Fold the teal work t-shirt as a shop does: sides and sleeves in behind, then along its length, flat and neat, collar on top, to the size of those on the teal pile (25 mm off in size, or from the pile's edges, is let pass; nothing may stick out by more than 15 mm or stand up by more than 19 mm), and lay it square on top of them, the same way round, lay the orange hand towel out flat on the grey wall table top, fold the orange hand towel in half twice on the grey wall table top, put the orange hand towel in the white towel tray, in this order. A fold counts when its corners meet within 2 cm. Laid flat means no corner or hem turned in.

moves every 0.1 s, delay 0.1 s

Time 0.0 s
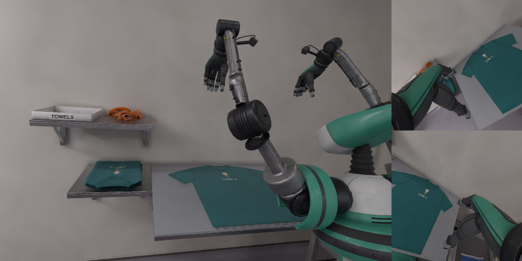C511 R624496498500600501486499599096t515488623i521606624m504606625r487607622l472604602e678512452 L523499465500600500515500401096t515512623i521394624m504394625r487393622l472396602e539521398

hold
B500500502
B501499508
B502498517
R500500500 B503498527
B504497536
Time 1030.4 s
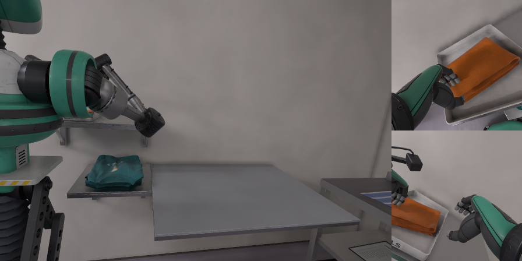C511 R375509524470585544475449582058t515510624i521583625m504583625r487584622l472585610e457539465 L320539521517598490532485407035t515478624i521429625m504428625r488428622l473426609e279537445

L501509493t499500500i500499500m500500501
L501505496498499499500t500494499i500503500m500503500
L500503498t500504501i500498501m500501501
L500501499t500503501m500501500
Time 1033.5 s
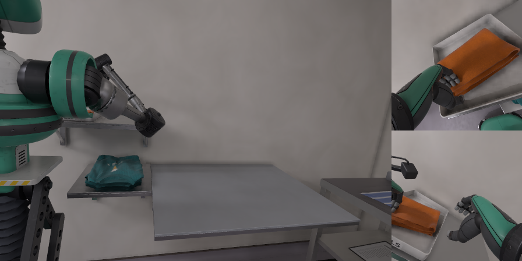C511 R376510524470585544475449582058t515510624i521583625m504583625r487584622l472585610e457539464 L321545517518597487534481408033t515477625i521429626m504429625r488429622l473427609e279540443

R514499499 L501489500
R520499499t500499500i500501500m500501500r500501500l500502500 L502487500t500502500i500498500m500497500r500498500l500498500e498489505
R527500499 L504487500499500500500t500503500m501498500e497486505
R532500499t500498500i500502500m500502500r500502500l500502500 L508488500498500499500t500502500m501499500e500485507
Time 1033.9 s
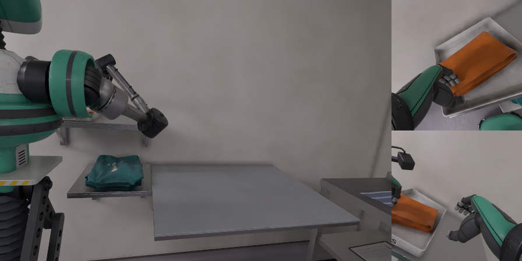C511 R381509524470585544475449582059t515510624i521584625m504584625r487584622l472586610e461539461 L321541517519597487534481408034t515477625i521429626m503428626r488428622l473426609e279538445

R540500499t500494500i500505500m500505500r500505500l501504499 L517489501497500499500t500507500i500494500m501495500r500494500l499494500e503481509
R546500498t500497500i500502500m500502500r500502500l501502500 L526490501496500498500t500502500i500498500m500499500r500498500l499498500e505476512
R548499498t500493500i500506500m500507500r500507500l500505498e521503467 L531490501496500498500t500507500i500494500m500494500r500493500l500494500e507474512
R545500498t500498500i500502500m500502500r500502500l500502499 L531494500496500498500t500501500i500499500m500499500r500499500l500499500e508476511
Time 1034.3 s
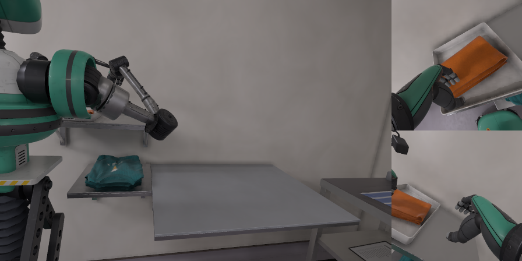C511 R396509524470585544475448582067t515506625i521587625m504587625r487588622l473590609e472538450 L328536518520596483534477409044t515482625i521424626m504424626r487424622l472421609e280530448

R539500499t500493500i500508500m500507500r500507500l499507497 L528497500497500498500t500506500i500494500m500494500r500494500l500493500e508479509
R532501500t500498500i500503500m500502500r500502500l499505498 L524502500497499499500t500501500i500499500m500499500r500499500l500499500e508484507
R527500500t500493500i500507500m500507500r500507500l500507498 L521504500t500506500i500494500m500494500r500494500l500494500e509491505
R524500500t500497500i500502500m500503500r500503500l499505498 L520507499499500499500t500501500i500499500m500499500r500499500l500499500e508495504
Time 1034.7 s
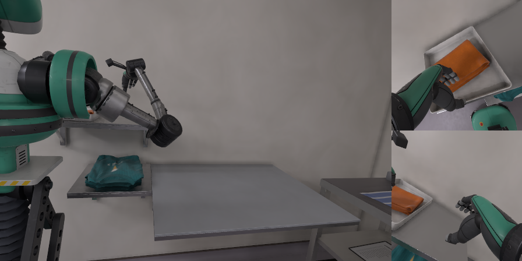C511 R412509524470585544475448582078t515500625i521594625m504593625r487594622l473592608e476542441 L339535518522595478534471410052t515486625i521420626m504420626r487419622l472416610e283521452

R519500500t500492500i500507500m500508500r500508500l500507497 L517508499t500507500i500493500m500494500r500494500l500494499e506496503
R514500500t500497500i500503500m500503500r500503500 L514508499t501502500i500498500m500498500r500498500l500499500e503496502
R508500500t500493499i499504500m500508500r500508500l500507497 L509506499t501507500i500493500m500493500r500493500l501497500e502495502
R504500500t501494499i500506499m500507500r500507500l499506497 L505504500t500510500i500491500m500491500r500491500l501495499e500496501
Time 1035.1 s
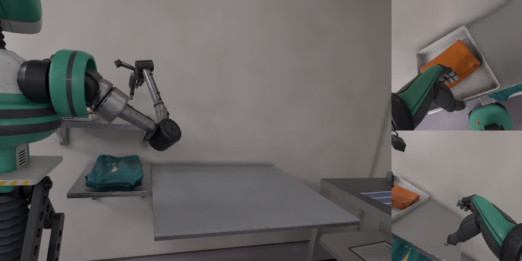C511 R420510524470585544475448582092t515494624i522600625m504600626r487600622l472599605e475545438 L346538518523595477533470411061t515491625i521415626m504415626r487415622l472412609e286519454

R501500500500500501500 L502501500t500509500r500491500l500493498e500496501
Ri500503499 Lm500495499l499494498
Rt500499500
hold
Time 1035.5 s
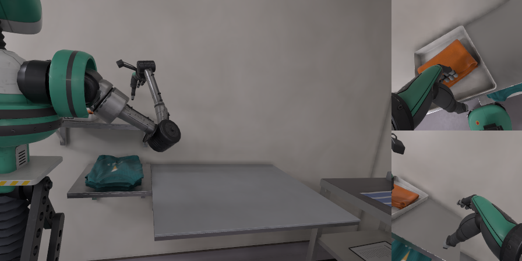C511 R421510524470585544475448582096t516488623i521604625m504606626r487607622l472605602e475546438 L348539518523595477533470411079t515500625i521406626m504406626r487405622l473406607e286518454

hold
L500501500
L501501501e499497500
L502502502500499500500e500494501
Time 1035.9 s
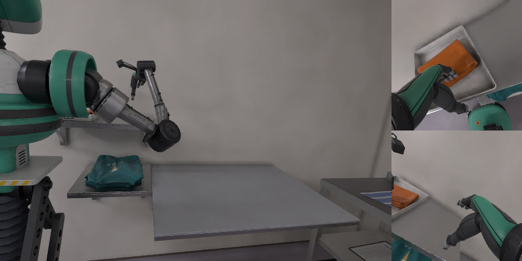C511 R421510524470585544475448582096t515488623i521604625m504606626r487607622l471605602e475546438 L348540518523595477533470411080t515501625i521406626m504406625r487405622l472404607e286518454

L502503503e499492501
L502504502500499500500
L502503502
L502503502
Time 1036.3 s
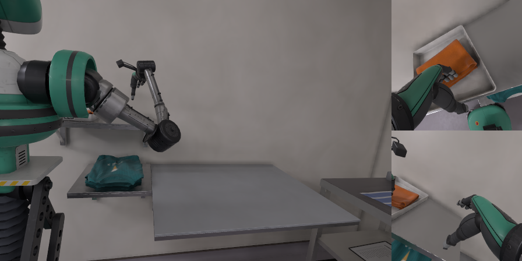C511 R421510524470585544475448582096t515488623i521604625m504606626r487607622l471605602e475546438 L348541519523595477534470411080t515501625i521406626m504406625r487405622l472404607e285516454

hold
L501501500
hold
L500500498500501500500
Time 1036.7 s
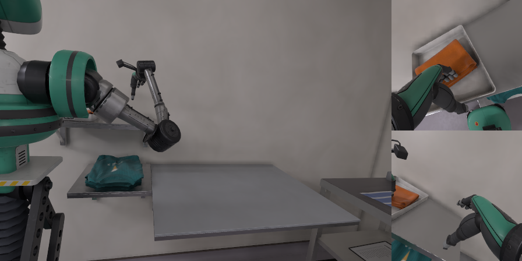C511 R421510524470585544475448582096t515488623i521604625m504606626r487607622l471605602e475546438 L349542519524595478535470411080t515501625i521406626m504406625r487405622l472404607e286516454

L499500496500502500500
L498500494500503500500
R500499499 L498500493500503500500
L499500493500503500500
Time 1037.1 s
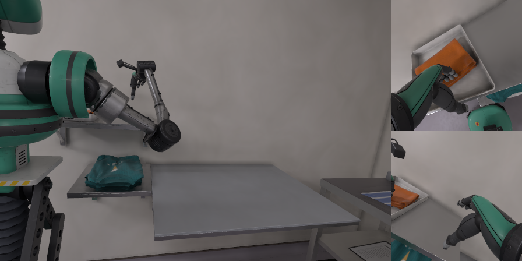C511 R421510524470585544475448582096t515488623i521604625m504606626r487607622l471605602e475546438 L349542518523595477533471410080t515501625i521406626m504406625r487405622l472404607e285516454

L499500493500504500500
R500500500 L498500493500504500500r500501500
L498500493500504500500
L498500493499504500500
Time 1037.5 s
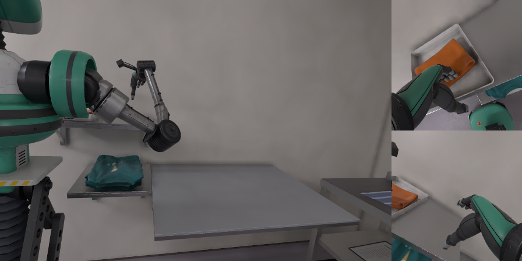C511 R421510524470585544475448582096t515488623i521604625m504606626r487607622l471605602e475546438 L348542515522595476528471408080t515501625i521406626m504406625r487404622l472404607e283517453

L498500493499504500500
L498500493500503500500
L499500493500503500500
L499500493500504500500
